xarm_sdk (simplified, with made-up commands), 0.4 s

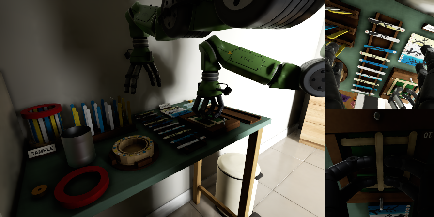R 401 -23 25, 0 0 -100, -1 100 0, 12, tips 18 -14 130, 18 14 131, -18 14 131, -18 -14 131. L 588 152 147, 0 0 -100, 32 -95 0, 126, tips 18 74 147, 18 -74 147, -18 -74 147, -18 74 147. Base. Camera -18 440 280, 81 -50 -33, -54 -84 -4
right.set_servo_cartesian([400.7, -22.6, 25.4, 179.8, 0.0, -179.4])
right.set_gripper_position(82)
right.move_thumb(18.4, -14.0, 130.1)
right.move_index(18.4, 14.2, 130.6)
right.move_middle(-18.4, 14.3, 130.5)
right.move_ring(-18.4, -14.2, 130.6)
left.set_servo_cartesian([588.1, 151.6, 146.9, 180.0, 0.1, 18.5])
left.set_gripper_position(850)
left.move_thumb(18.4, 74.0, 146.6)
left.move_index(18.4, -74.1, 146.5)
left.move_middle(-18.4, -74.1, 146.5)
left.move_ring(-18.4, 74.1, 146.5)
base.move(0.0, 0.0, 0.0)

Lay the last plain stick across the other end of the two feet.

right.set_servo_cartesian([412.4, -36.8, 69.5, 179.8, 0.1, -186.9])
right.set_gripper_position(81)
right.move_thumb(18.4, -13.5, 130.0)
right.move_index(18.4, 13.9, 130.5)
right.move_middle(-18.4, 14.5, 130.5)
right.move_ring(-18.4, -14.4, 130.5)
base.move(-0.1, 0.0, 0.0)
